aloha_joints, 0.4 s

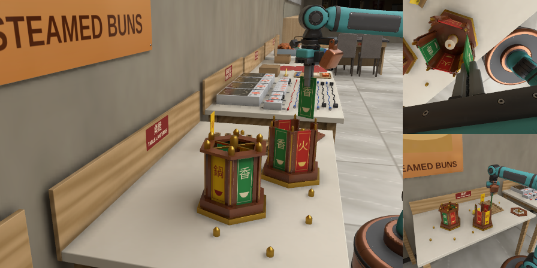R joints -17 -10 95 0 94 -136, 526 145 336, 0 0 -100, -45 -89 0, 2. Camera 417 1602 580, 32 -90 -29, -94 -33 0
[-0.303, -0.173, 1.667, -0.001, 1.649, -2.375, 0.02]

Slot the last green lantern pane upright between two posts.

[-0.303, -0.177, 1.705, -0.001, 1.615, -2.375, 0.00]
